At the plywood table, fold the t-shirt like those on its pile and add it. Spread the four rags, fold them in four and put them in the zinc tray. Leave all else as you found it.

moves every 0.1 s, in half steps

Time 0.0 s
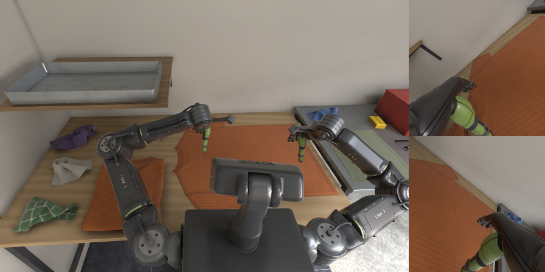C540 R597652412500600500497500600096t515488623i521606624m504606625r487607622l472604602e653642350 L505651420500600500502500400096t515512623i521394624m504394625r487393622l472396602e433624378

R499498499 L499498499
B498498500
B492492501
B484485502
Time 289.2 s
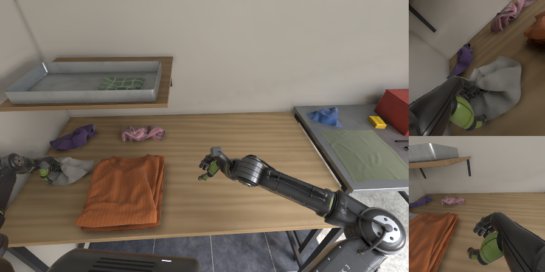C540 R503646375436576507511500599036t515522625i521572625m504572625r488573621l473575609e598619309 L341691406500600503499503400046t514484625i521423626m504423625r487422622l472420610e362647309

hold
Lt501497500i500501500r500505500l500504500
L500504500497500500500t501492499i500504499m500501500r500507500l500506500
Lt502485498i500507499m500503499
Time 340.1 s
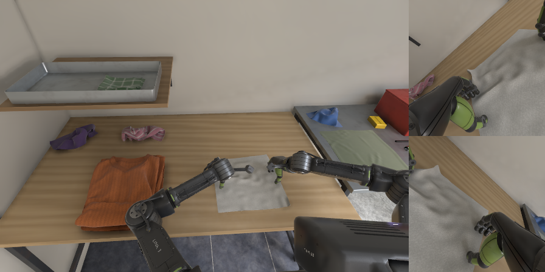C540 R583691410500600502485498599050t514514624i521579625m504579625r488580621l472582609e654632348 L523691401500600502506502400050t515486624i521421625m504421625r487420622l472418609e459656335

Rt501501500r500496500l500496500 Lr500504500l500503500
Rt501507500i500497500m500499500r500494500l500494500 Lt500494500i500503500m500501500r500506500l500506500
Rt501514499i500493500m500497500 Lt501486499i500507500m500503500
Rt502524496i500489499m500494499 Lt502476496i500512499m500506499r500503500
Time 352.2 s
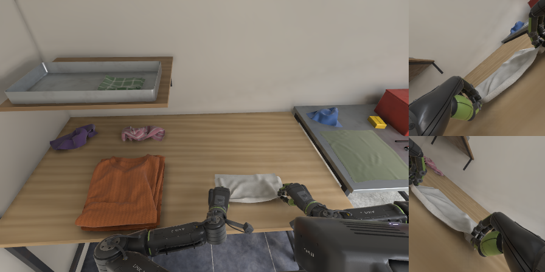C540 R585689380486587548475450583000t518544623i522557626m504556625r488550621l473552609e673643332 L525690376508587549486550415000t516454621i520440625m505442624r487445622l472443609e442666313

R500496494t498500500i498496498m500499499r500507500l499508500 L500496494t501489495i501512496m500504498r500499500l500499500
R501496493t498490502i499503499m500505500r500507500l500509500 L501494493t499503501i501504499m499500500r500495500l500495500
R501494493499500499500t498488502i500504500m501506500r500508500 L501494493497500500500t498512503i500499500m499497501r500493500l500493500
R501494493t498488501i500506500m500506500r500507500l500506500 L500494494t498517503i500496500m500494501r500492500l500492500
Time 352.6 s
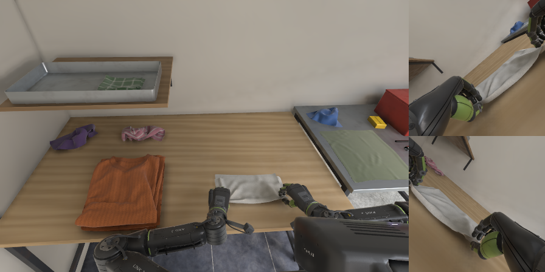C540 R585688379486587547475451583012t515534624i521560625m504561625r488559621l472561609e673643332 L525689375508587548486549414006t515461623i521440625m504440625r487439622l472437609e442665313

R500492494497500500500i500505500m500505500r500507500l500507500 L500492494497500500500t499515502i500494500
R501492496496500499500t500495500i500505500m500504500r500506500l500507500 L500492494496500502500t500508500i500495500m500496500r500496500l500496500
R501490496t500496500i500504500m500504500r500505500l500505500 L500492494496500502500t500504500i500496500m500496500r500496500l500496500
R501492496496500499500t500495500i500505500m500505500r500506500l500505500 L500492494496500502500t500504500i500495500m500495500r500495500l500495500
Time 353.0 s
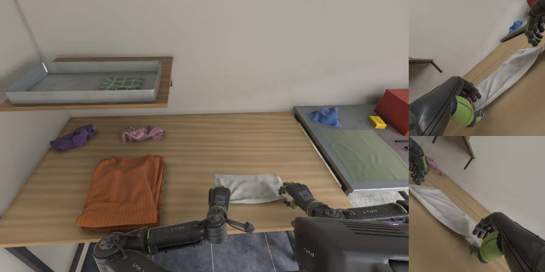C540 R585687378487588545475453585024t515527624i521566625m504566625r488567621l472569609e674642332 L525688374508589546485547413024t515473624i521434625m504434625r487433622l472431609e442664314

R501490496494498498500i500504500l500504500 L500490494494502500500t500504500r500496500l500495500
R502488494494496498500t500495500i500505500m500505500r500505500l500505500 L500488494493504499500t500505500i500495500m500495500r500495500l500495500
R504486496491496498500i500504500m500504500r500504500l500504500 L496486496492504500500t500504500i500496500r500496500l500496500
R504484498490496496500t500495500i500505500m500505500r500505500l500505500 L496484496490504502500t500505500i500495500m500495500r500495500l500495500
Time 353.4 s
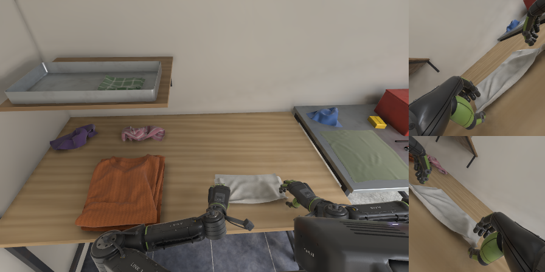C540 R586685377487591539472459587035t514522624i521572625m504572625r488573621l472575610e675639330 L524686373508591541483541411035t515478624i521428625m504428626r487427622l472425609e441662314

R504482498490494496500t500496500i500504500m500504500r500504500l500504500 L496482499489506503500t500504500i500496500m500496500r500496500
R504480501490492496500t501494500i500505500m500505500r500505500l500505500 L495478503489508503500t500505500i500495500m500495500r500495500l500495500
R507474507488488495500i500504500m500504500l500504500 L492472506487510502500t500504500m500496500r500496500
R509468511485486492500t500495500i500505500m500505500r500505500l500505500 L491466508486514504500t500505500i500495500m500495500r500495500l500495500
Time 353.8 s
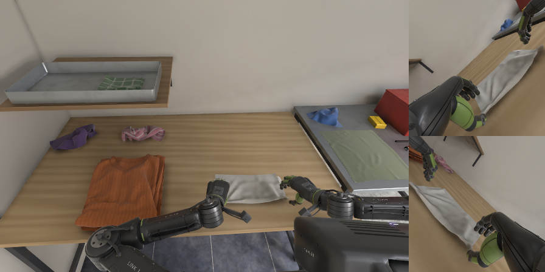C540 R587680378488595530464468587047t515516624i521578625m504578625r488578621l472580610e677634328 L523681373508595532476533409046t515484624i521422625m504422626r487422622l472420609e439656314

R509460514485484492500t500496500e506458484 L488460513485516505500t500504500
R508458518485484492500t500496500i500503500m500503500r500503500l500503500e505458486 L488458516485516505500t500504500i500497500m500497500r500497500l500497500e493454502
R508466515488486495500t500498500r500502500 L491464513487514502500r500498500
R505474510491488498500 L492474509490510502500
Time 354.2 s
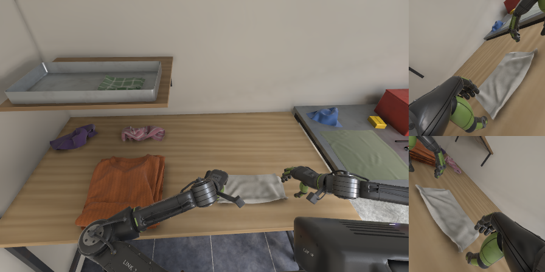C540 R589673381490598520453478585055t515512624i521581625m504581625r488582621l472584610e678626325 L521674376508598521464522409054t514488624i521419625m504419626r487418622l472416609e438647315

R502484504 L496486504496506502500
hold
hold
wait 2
R499498499499494499500 L502496507497506500500
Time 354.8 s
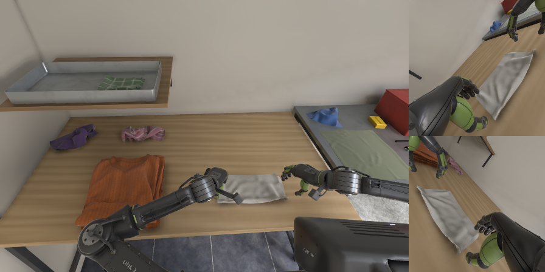C540 R589672381490598518452479585055t515512624i521581625m504582625r488582621l472584610e678625325 L520673376508598520463521410054t514488624i521419625m504418626r487418622l472416609e438646315

R494498498497486497500r500499500 L507494517497514500500t501500500r500501500
R489498498497478497500 L516494527499522501500
R484498499497472497500t500501500i500499500m500499500l501499500 L520494534497528503500t500499500m500501500l500501500
R482496500496470499500 L522494538496530502500
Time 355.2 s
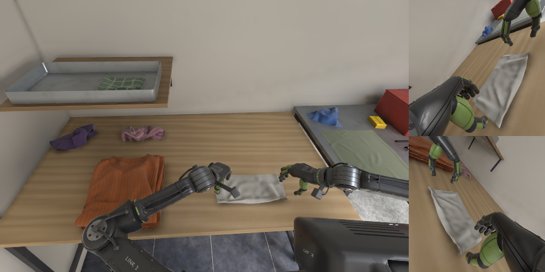C540 R587672381489598515439482577054t515512624i521581625m504581625r488582621l472584610e677625325 L523672382509598516449518416054t515488624i521419625m504419626r487418622l472416609e440646319

R480496498496468499500t500502500 L523494537496530502500t500498500i500501500
R477496499497468497500t500501500 L523496534497530503500t500499500
R474496499498468496500 L525496533497532503500
R473498497498470496500e480490522 L526498531497532503500
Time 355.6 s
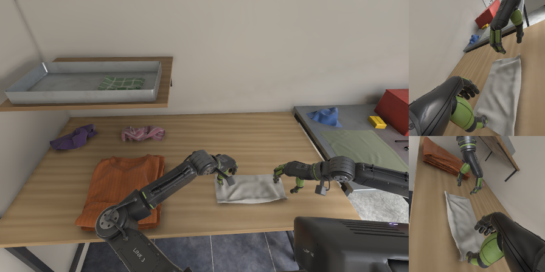C540 R582671381489599509422485561053t515513624i521581625m504581625r488582621l473583610e674624329 L529671390510599510430514430052t515487624i521420625m504419626r487419622l472417609e446646326

R473498497497470497500 L527498530497530503500
R472500499497470497500 L527500527499530504500
R470502498498470496500 L530502524499530504500
R466504496498470496500 L533504524499532504500
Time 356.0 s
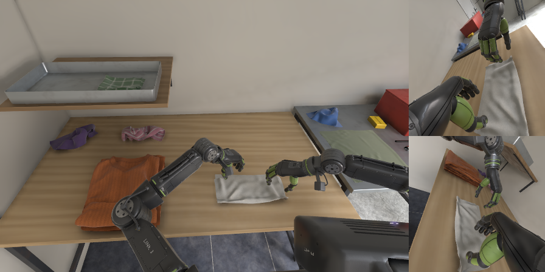C540 R575672381490599505410489542053t515513624i521581625m504581625r488582621l473583610e669624335 L535672396509599506416511447052t515487624i521420625m504419626r487419622l472417609e454646334

R463508497498470496500 L533508524499532504500
R462512498500472494500 L532510521499530504500
R459512498500472494500 L534512519499530504500
R457514497500472494500 L537516519499532504500
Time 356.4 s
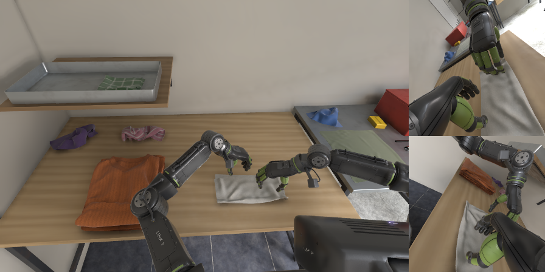C540 R567674381493600502403493521053t515513624i521581625m504581625r488582621l473583610e661626342 L542674401507600502405507468052t515487624i521420625m504419626r487419622l472417609e466647341

R456520496498472496500 L538520518500532506500
R456528496500472494500e448514534 L541528515499530507500
R456538496500472494500e448514531 L542538513499526507500
R464542495500480494500e456520525 L533546508500518506500
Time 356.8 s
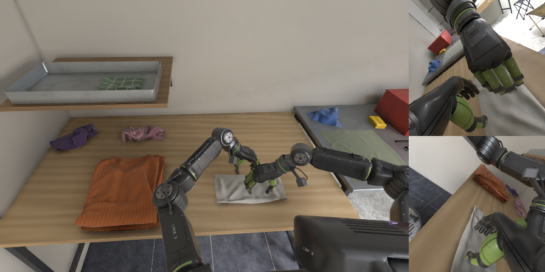C540 R558681380497600500400497500053t515513624i521581625m504581625r488582621l473583610e650629350 L551681405503600500400503490052t515487624i521420625m504419626r487419622l472417609e480648347

R477544496500490497500e471528517 L520548502500510503500
R490538496e488522508 L510540498
R497530497 L503530497501502501500
R500522497 L500522497
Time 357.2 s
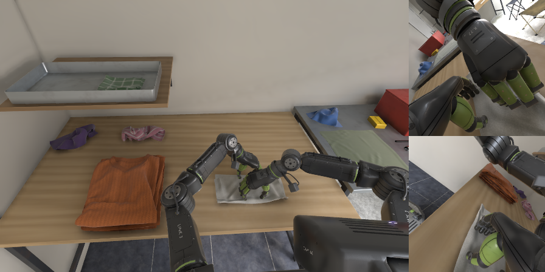C540 R555689380499600500400499496053t515513624i521581625m504581625r488582621l473583610e647633352 L554690405501600500400501495052t515487624i521420625m504419626r487419622l472417609e484652348

R500514497 L499512499
R501506499 L499506499
hold
hold
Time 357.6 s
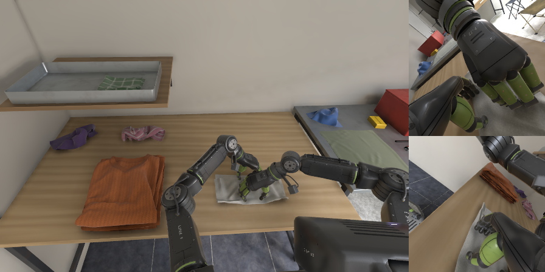C540 R555691380499600500400499496052t515513624i521581625m504581625r488582621l473583610e647634352 L554691405501600500400501496052t515487624i521420625m504420625r487419622l472417609e484652348

Rt500501500r500495500l500496500 Lt500499500r500505500l500505500
Rt500508500i500496500m500498500r500494500l500494500 Lt500492500i500504500m500502500r500507500l500506500
Rt501518497i500491499m500495499 L499504499t501482498i499509499m500505499
Rt502529494i500485498m500492499r500497500l500497500 Lt502472494i499514498m500508498l500502500
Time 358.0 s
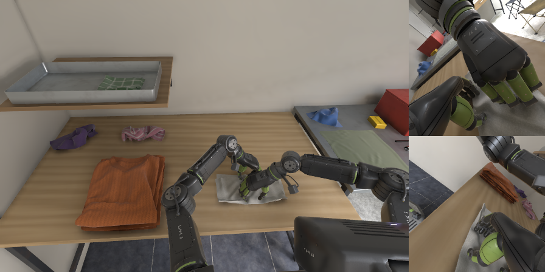C540 R555691380499600500400499496036t515525623i521574625m504577625r488576621l473578610e646634352 L554691405501600500400501496037t515476623i521426625m504423625r487425622l472423609e484652348

Rt502529492i500484497m500490498r500496500l500496500 Lt502471492i499516497m500510498r500504500l500504500
R500500497t502518495i500488498m500491499r500493500l500493500 Lt501482494i500512498m500509499r500506500l500507500
Rt500504500m500493500r500492500l500492500 Lt500495499m500506500r500507500l500508500
Rt499495503i500498501r500492500l500493500 Lt499505503i500501501m500504501r500507500l500507500
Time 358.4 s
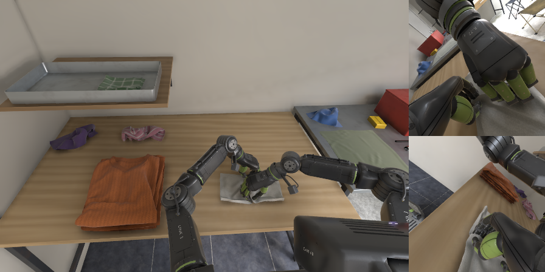C540 R555691380498600500400498496005t517545619i521561623m504567624r488568621l473570610e647634352 L554692405501600500400501496005t517456618i521439623m504433623r487432622l472430609e484653348

Rt499493504i500500501m500497501r500494500l500494500 Lt499508504r500506500l500506500
Rt499493503i500501501r500496500 L499500499500500497500t499508504i500499501m500502501r500505500
Rt499493503i500502501m500500501r500499500l500499500 Lt499506503i500498501m500501501r500504500l500503500
Rt499491503i500505502m500502501 Li500499501m500501501l500503500
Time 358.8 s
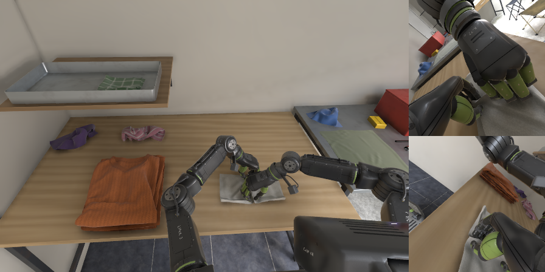C540 R555691380498600500400498496013t515536623i521562624m504565624r488563621l473565610e647634352 L554691405503600500400503496012t515464622i520438624m504435624r487438622l472436609e484653348

Rt499491502m500500501r500503500l500502500 Lm500501501r500502500
Rt500495502i500501501m500497501r500501500l500500499 Lt500499500i500501500m500502500r500502500l500502500
Rt500502500i500499500m500499500r500497500l500497500 Lt501494498i500504499m500504499
R500502500500498503500t501509498i500496499m500499499r500495500l500496500 L497502497t501492497i500505499l500501500
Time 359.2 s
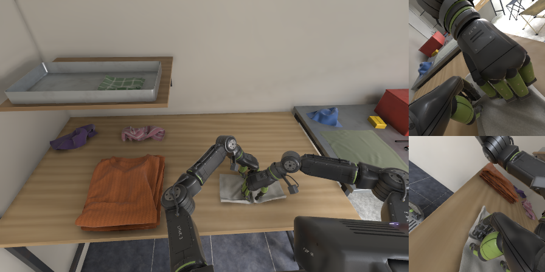C540 R555691380498600500400498496016t515533624i521563625m504565625r488563622l472564609e647634352 L554691405503600500400503496007t516461622i520441624m504438624r487440622l472438609e484653348

Rt502516495i500492498m500497499r500495500l500496500 Lt501486495i500508498m500505499r500501500l500501500
Rt502519493i500490497m500495498 Lt502485494i500508497m500505499
Rt502521491i499488496m500494498 L499500499500500497500t502483492i500510496m500506498r500502500l500502500
R500500497t502518491m500494498r500499500l500499500 Lt502482492i500511496m500506498
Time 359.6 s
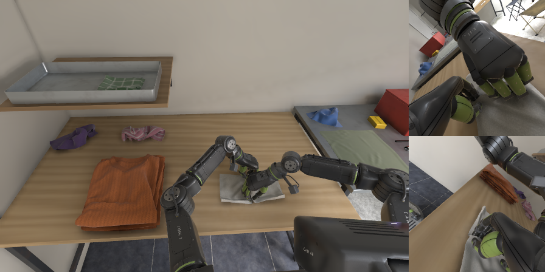C540 R555691380497600500400497495000t516544621i521559624m504561624r488559622l472561609e647635352 L554691405504600500400504496001t516457620i521442624m504441623r487442622l472440609e484653348

Rt503519491i499488496l500499500 Li499512496r500502500l500502500
Ri500487495m501495499r500498500l500498500 Lt502482492i499513496m501506499
Rt503519491i500486495 Lt502481491r500502500l500502500
Rt503520490m501494498r500498500l500498500 Li500514495m500507498r500502500
Ri499485495m500494498 Lt503480490i500515494m500507497r500502500l500502500
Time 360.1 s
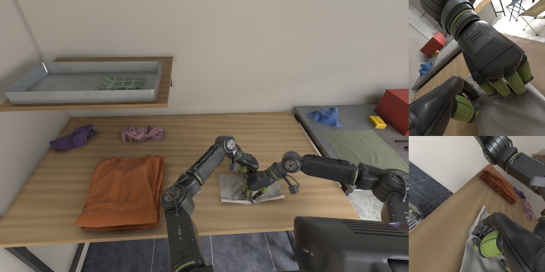C540 R555691380497600500400497495000t516545621i521559625m505560624r488557622l472559609e647635352 L554691405504600500400504496000t516457621i521442624m504442624r487445622l472443609e484653348

Lr500502500
Rm500494498r500499500l500499500 Lt502479490l500502500
Rt503521490i499485494r500498500 Lm500507497
Rm500494498
Ri500484494
Rt503522489m500493497l500499500
hold
Li498516494
hold
R500498497 L500498497m501508497
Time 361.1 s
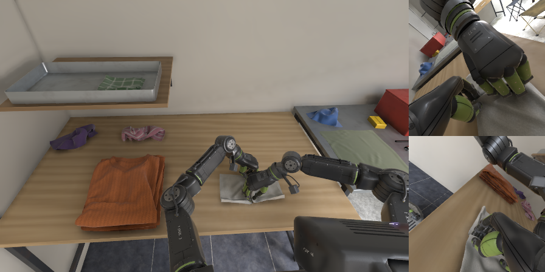C540 R555691380497600500400497495000t516545622i522559625m504559624r488555622l472557609e647635352 L554691405504600500400504496000t516457621i522442625m504442624r487446622l472445609e484653348

R500492497 L500492497r500501500e499490501
R499482499 L499482499t502478490
R497472497 L499472499l500501500
R498468496 L500468497t502478489m500507497
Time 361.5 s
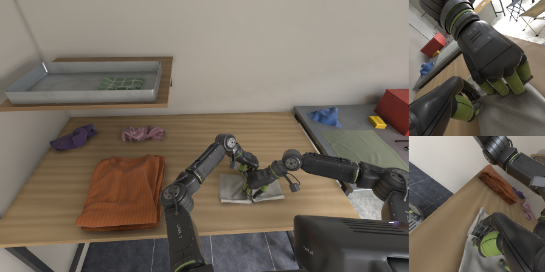C540 R555688380497600500400497495000t516545622i522560625m504559624r488555622l472557609e647634351 L554688405504600500400504496000t516456622i522442625m505444624r487447622l472445609e483651348

R500468497 L500468497i498517493r500501500
R500468500 L501468499t502478489
R500470500 L501468499
R499474499 L500472497
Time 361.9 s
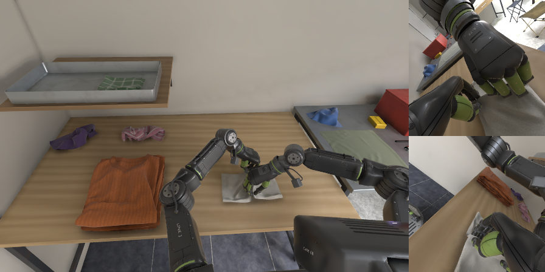C540 R555682380497600500400497495000t516545622i522560625m504560624r488555622l472557609e647631351 L554682405504600500400504496000t516456622i520441625m504444624r487448622l472446609e483648348

R500478497 L499478499
R500486497 L499486499i500518493
hold
hold
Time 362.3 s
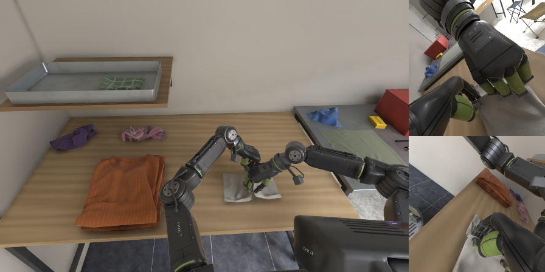C540 R555679380497600500400497495000t516545622i522560625m504560624r488555622l472557609e648630351 L554679405504600500400504496000t516456622i521442625m504444625r487448622l472446609e484647349

Ll500501500
hold
R499498499
hold
R499500499
hold
R499498499
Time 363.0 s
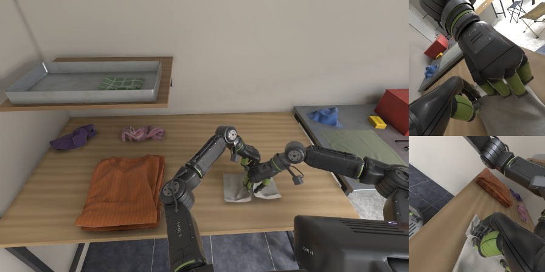C540 R555679380497600500400497495000t516545622i522560625m504560624r488555622l472557609e647630351 L554679405504600500400504496000t516456622i521442625m504444625r487448622l472447609e483647349

hold
hold
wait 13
R500496497e501492499 L500496497
R500488497e500484500 L500488497e501486501
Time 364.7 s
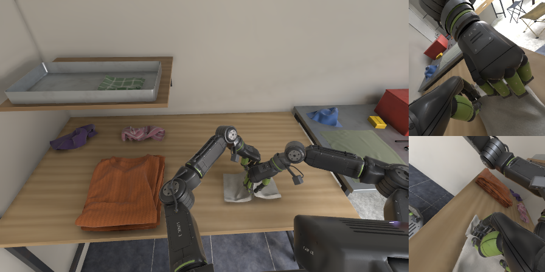C540 R555679380497600500400497495000t516545622i522560625m504560624r488555622l472557609e647629351 L554679405504600500400504496000t516456622i521442625m504444625r487448622l472447609e483646349

R500476497e500478500 L500476497e501474501
R499466499e500470500 L500464500e501466499
R499458499e500462500 L499458499e503462500
R499448499e500454500 L500448497e503454500
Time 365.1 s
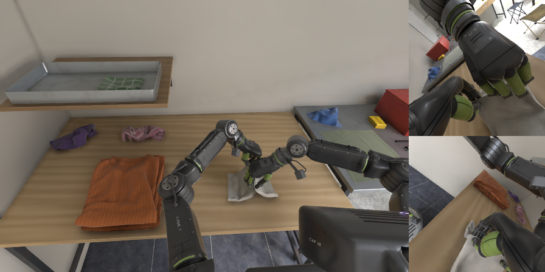C540 R555671380497600500400497495000t516545622i522560625m504560624r488555622l472557609e647623351 L554671405504600500400504496000t516456622i521442625m504444625r487448622l472447609e483639349

R500440497e500450500 L500442497e503448503
R500446497e500454500 L500446497e503452503
R500458497e500462500 L500458497e503460500
R500458497e500460500 L500456497e503460500
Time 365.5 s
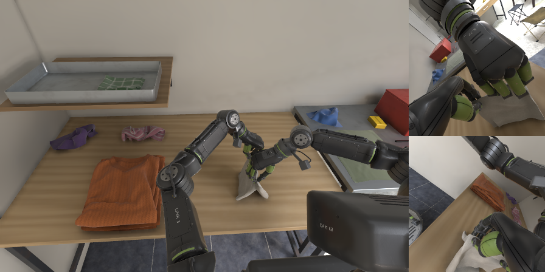C540 R555660380497600500400497495000t516545622i522560625m504560624r488555622l472557609e647612351 L554661405504600500400504496000t516456622i521442625m504444625r487448622l472447609e483629349

R499458499e500460500 L499458499e503460500
R499456499e500458500 L499456499e503458500
R500456497e500458500 L500456497e503458500
R500454497e500458500 L500454497e503456500
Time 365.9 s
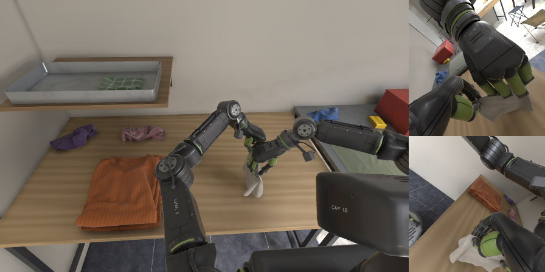C540 R555651380497600500400497495000t516545622i522560625m504560624r488555622l472557609e647603351 L554651405504600500400504496000t516456622i521442625m504444625r487448622l472447609e483620349

R500452497e500458500 L500452497e503454500
R499452499e499456501 L500452497e503454500
R499454499e499456501 L500454497e503456500
R500452497e500456500 L500452497e503456500
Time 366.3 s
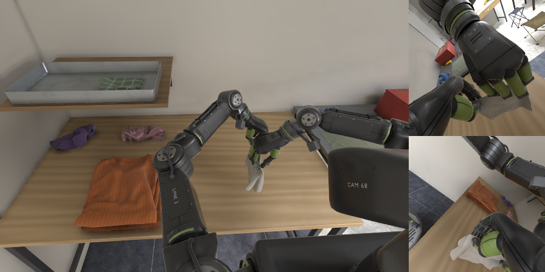C540 R555641380497600500400497495000t516545622i522560625m504560624r488555622l472557609e647593351 L554641405504600500400504496000t516456622i521442625m504444625r487448622l472447609e483610349

R500454497e500458500 L499454499e503456500
R500456497e500460500 L498456496e503458500
R500458497e499460501 L498456496e503458500
R500462497e499460501 L500460497e503460500
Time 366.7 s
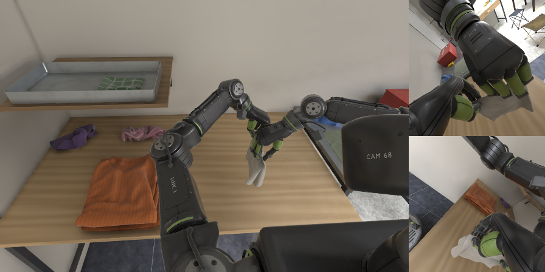C540 R555632380497600500400497495000t516545622i522560625m504560624r488555622l472557609e647584351 L554632405504600500400504496000t516456622i521442625m504444625r487448622l472447609e483601349

R500472497e499468501 L500472497e503468500
R500482497e499482501 L500484497e503482500
hold
hold
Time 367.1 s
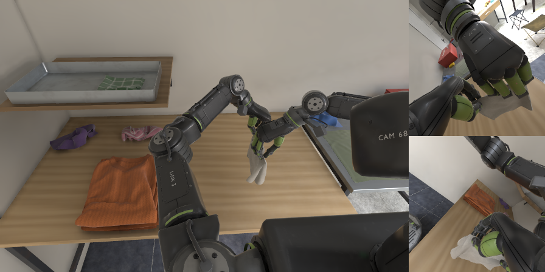C540 R555629380497600500400497495000t516545622i522560625m504560624r488555622l472557609e647579351 L554630405504600500400504496000t516456622i521442625m504444625r487448622l472447609e483596349

hold
hold
hold
R499496499
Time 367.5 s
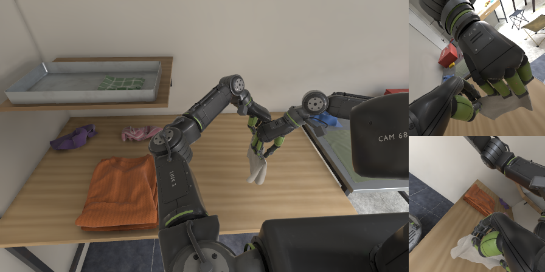C540 R555629380497600500400497495000t516545622i522560625m504560624r488555622l472557609e647579351 L554629405504600500400504496000t516456622i521442625m504444625r487448622l472447609e483596349

hold
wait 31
Rt502518492i498486495m501494498
Rt501514494i498488496m501495499
Rt501512495i499489496l500501500
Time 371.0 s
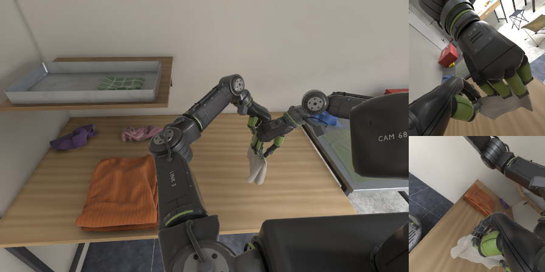C540 R555629380497600500400497495000t516545622i521560625m504560625r488555622l472557609e647579351 L554629405504600500400504496000t516456622i521442625m504444625r487448622l472447609e483596349

Rt500503499i500493498m500497499r500502500l500502500
R498496496t499489502i500503500m499504500r500508500l500507500 L500496497
Rt499488502i500503500m499502500r500505500
R500494494501502501500t499480502i500510500m500509500r500511500l500510500 L499496499
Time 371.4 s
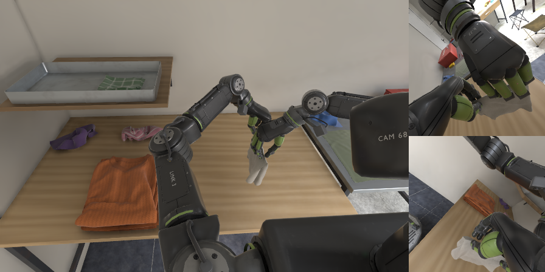C540 R555629380497600500400497495010t515537624i521561625m504561625r488561622l472562609e647579351 L554629405504600500400504496000t516456622i521442625m504444625r487448622l472447609e483596349

R501494496t500491501i500505500m500504500r500505500l500505500 L497496497
R502490494t500490500i500509500m500509500r500509500l500510500 L497492497m500507497
R502486491499502501500t500498500i500503500m500503500r500503500l500503500 L499488499500498500500
R511476488497504503500t500494500i500506500m500506500r500507500l500507500 L494480500
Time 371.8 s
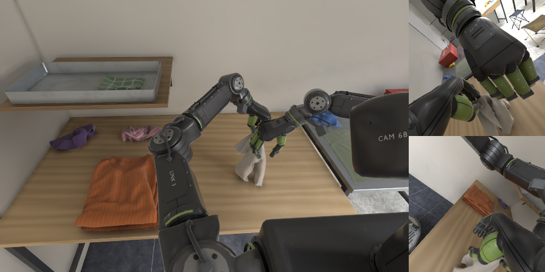C540 R555627379496600500400496496031t515524624i521570625m504570625r488570622l472572609e649578350 L554628406504600500400504495000t516456622i521442625m504444625r487448622l472447609e483596349

R520464483496508502500t500499500i500501500m500501500r500501500l501501500 L487468499501498496500
R527456481495512503500t500496500i500504500m500504500r500504500l501504500 L483458501501496493500
R529454483495514503500i500502500 L480454501501494493500
R532454488492516503500l500502500e531480477 L480450501501494493500
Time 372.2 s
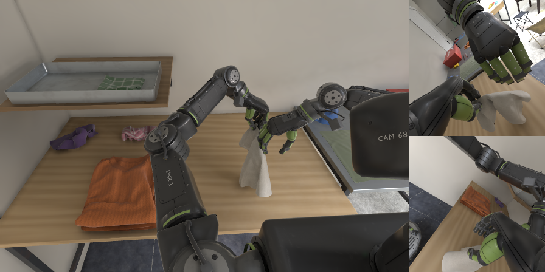C540 R560619376493600497400494505039t515520624i521574625m504574625r487574622l473576609e655575346 L551620407508600501401508492000t516456622i521442625m504444625r487448622l472447609e481593348

R537452495489518503500 L477446501501494493500
R538454499486522504500 L476442503501490493500
R540458503482526505500 L477440501501486490500
R540460506479526508500 L476440500501484490500
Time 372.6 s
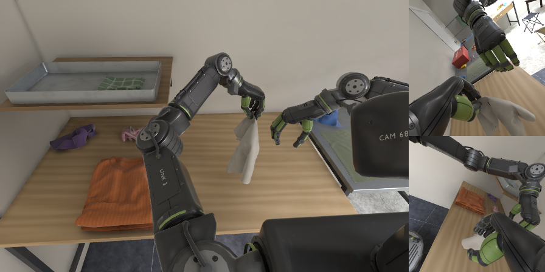C540 R568609376489599488403491521040t515519624i521574625m504574625r487575622l473576609e662572340 L546609408514599502402514485000t516456622i521442625m504444625r487448622l472447609e476589347

R539462508478526507500 L476442500502484491500
R536466508478526507500e508500491 L479444500502484491500e477478490
R536470508478526507500e520496480 L479446500502484491500t503477489
R534472506479528508500e523496477 L479446500502484491500
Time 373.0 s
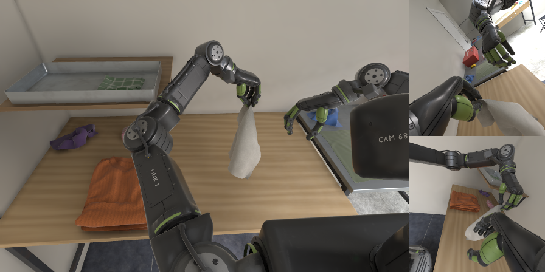C540 R576602377479594475409491541040t515519624i521574625m504574625r487575622l473576609e668572335 L542597408519598506406520474000t516456622i521442625m504444625r487448622l472447609e471585344

R532472507479528508500e521498479 L482446500504482493500m501507497r500501500
R529478507478526507500e515500484 L482448500504482493500i498519493m501508497
R527480508479526508500 L482446500502484491500
R525484508481528510500 L482448500502484491500t503477488l500501500
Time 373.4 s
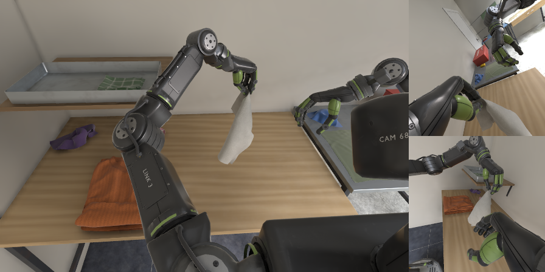C540 R583597379467588466420493560040t515519624i521574625m504574625r487575622l473576609e672572331 L538586409524596510411526462000t515456622i519441626m505445625r487449622l472447609e467581342

R520486507481528510500 L483448501504482493500t503476488m500508496r500501500
R515492508482528511500 L485448502504482493500i501520492
R509496508484528512500 L486448501504484493500
R506500508485528514500 L487450502504484493500
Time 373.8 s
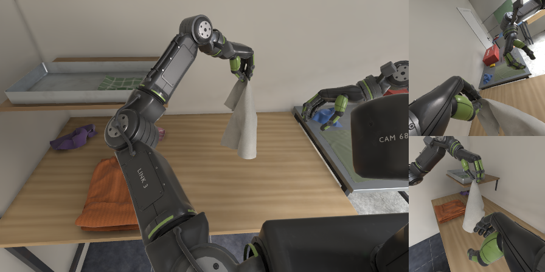C540 R586595381452579463435496576040t515519624i521574625m504574625r487575622l473576609e676573327 L535575410528595516418532452000t516456622i522442626m504445625r487450622l472448609e465577340

R508502509487528515500m500499500 L487452502505484494500
R506502511487530515500 L487454502504484496500
R505500512490530515500t500501500i500499500r500499500 L487454502504484496500
R505498512491528516500e512504484 L490456502504486496500
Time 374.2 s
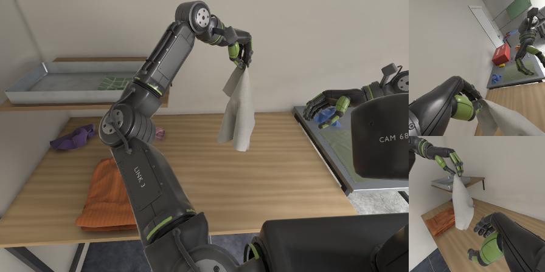C540 R587595384436570468454498589039t515519624i521574625m504574625r487575622l473576609e680576322 L533565412529593522426537444000t516456622i522442626m504445625r487450622l472448609e464573339

R504500514493528517500e513500479 L490458502504486496500
R504500514494528519500l500499500e512504481 L492460503504486496500e501478496
R504502514494530519500t500501500m500499500r500499500 L492462503504486496500e500478492
R502500515494530519500 L492462503504486496500
